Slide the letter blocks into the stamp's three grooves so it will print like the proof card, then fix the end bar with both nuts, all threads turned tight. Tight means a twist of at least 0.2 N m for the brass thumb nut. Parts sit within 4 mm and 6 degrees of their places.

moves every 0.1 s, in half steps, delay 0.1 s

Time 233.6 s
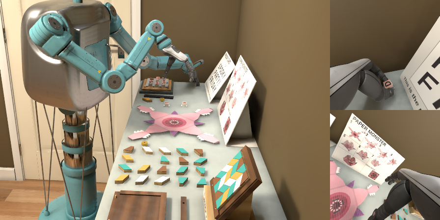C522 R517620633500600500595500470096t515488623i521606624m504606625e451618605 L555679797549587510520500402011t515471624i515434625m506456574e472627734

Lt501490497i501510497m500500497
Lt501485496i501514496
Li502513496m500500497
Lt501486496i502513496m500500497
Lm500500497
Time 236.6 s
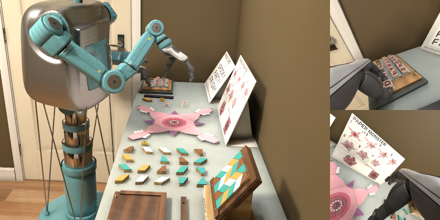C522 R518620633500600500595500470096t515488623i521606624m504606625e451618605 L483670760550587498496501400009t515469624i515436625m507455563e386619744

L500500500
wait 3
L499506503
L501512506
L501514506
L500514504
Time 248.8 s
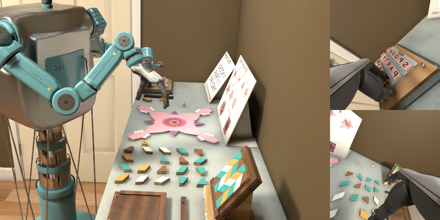C522 R492620561500600500585500448096t515488623i521606624m504606625e420618549 L484674771500600500497500400012t515472624i515435625m507455563e416610720

L501500520t500502500i500498500
Lt500503500i500497500
hold
Lm500500501
L498500501
L498496501m500501503
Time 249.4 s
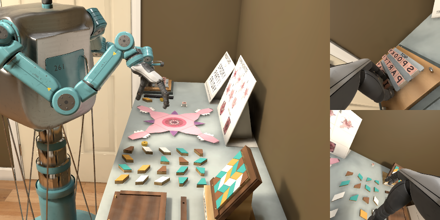C522 R492620561500600500585500448096t515488623i521606624m504606625e420618549 L484674773500600500497500400017t515475624i515432625m507455563e417609720

L500478500e496486509
L500458500m500501505
L500452500i500499500m500500506
L500458500m499500506
L500474500m499500502
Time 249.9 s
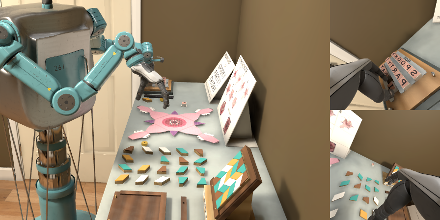C522 R492620561500600500585500448096t515488623i521606624m504606625e420618549 L484666773500600500497500400016t515475624i515431625m507456570e415605722

Lm500500502
Lm500500502
hold
Lm500500502
B503496498
B509488494
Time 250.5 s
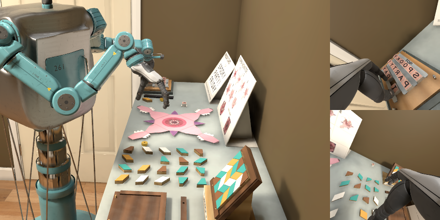C522 R492620561500600500585500448096t515488623i521606624m504606625e420618548 L484664773500600500497500400017t515475624i515431625m506456574e415605721

B516479490
L502496495 B521471486
B526463482
B531457480
B534452478
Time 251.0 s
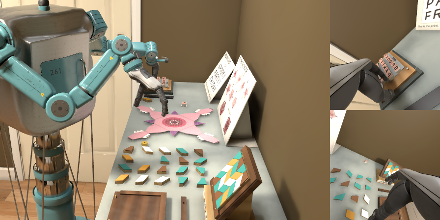C522 R490620537500600500583500444096t515488623i521606624m504606625e418618525 L494664749500600500492500400017t515475624i515431625m506456574e423605698

B536449476
B537447474
B538447474
B537447475
B536450476
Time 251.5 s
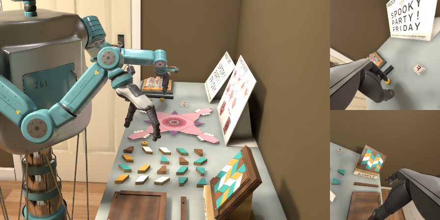C522 R484620491500600500577500436096t515488623i521606624m504606625e411618487 L508663703500600500483500402017t515475624i515431625m506456574e433605658

B533454477
B529459480
B525465483
B520472487
B514480491
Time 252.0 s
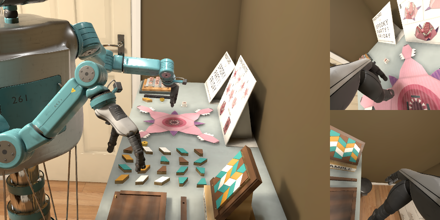C522 R476620455500600500572500430096t515488623i521606624m504606625e403618459 L516663664500600500475500403017t515475624i515431625m506456574e437605628

B508489495
hold
hold
hold
hold
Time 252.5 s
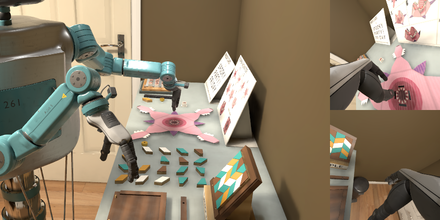C522 R474620450500600500571500429096t515488623i521606624m504606625e402618455 L517664658500600500474500404017t515475624i515431625m506456574e438605625

hold
hold
hold
L510500481501510502500t500503500i500498500
L523500458502522504500
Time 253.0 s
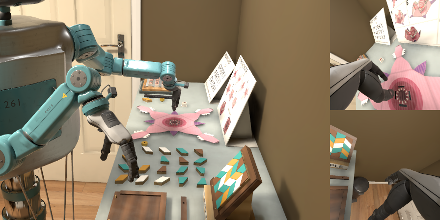C522 R474620449500600500571500429096t515488623i521606624m504606625e402618455 L517664657500600500473500404017t515475624i515430625m506456574e438605625

L539498434504538507500
L550498412506550511500
L558500396507558512500e539482504
L563500389507562512500e548476504
L562498387507564510500e554480498
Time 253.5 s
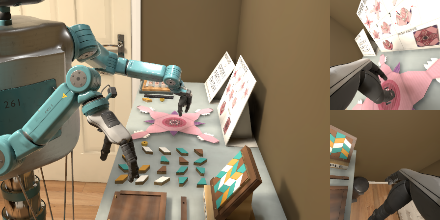C522 R474620449500600500571500429096t515488623i521606624m504606625e402618455 L529663636493600506436500423021t515478624i515429625m506456574e446602625

L561498385509564509500e558482494
L561498385511564508500e565478490
L561500385510564506500e569476485
L561498385511564503500e571472480
L559498386513564502500e579466473
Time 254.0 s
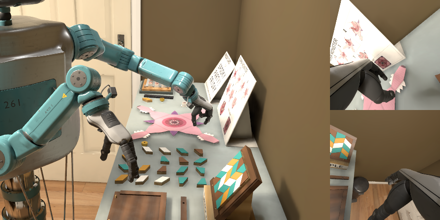C522 R474620449500600500571500429096t515488623i521606624m504606625e402618455 L545663606493597521404500471021t515478624i515429625m506456574e464596622

L559498386512562501500e580460468
L557500387511562499500
L551500400510556497500
L543500420508546498500e553474463
L541498428508542498500e528522464
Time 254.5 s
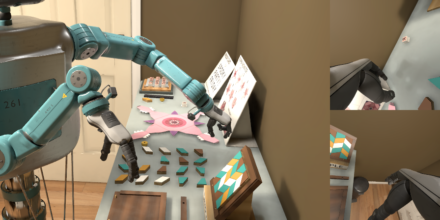C522 R474620449500600500571500429096t515488623i521606624m504606625e402618455 L560663579508594533403500525021t515478624i515429625m506456574e483586612

L548498413509550495500e514566458
L552502395508560494500e518572445
L557502386510564493500
L557502390510564490500
L548526408508560489500
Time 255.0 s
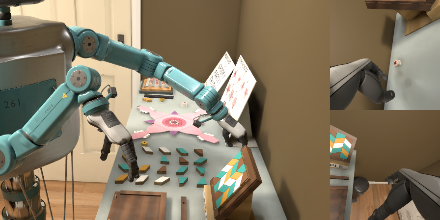C522 R474620449500600500571500429096t515488623i521606624m504606625e402618455 L574663553529590532427499569021t515478624i515429625m506456574e489601596

L536550433504554491500
L520552462502536492500
L509538486501520493500
L502524499
L500512500500504500500
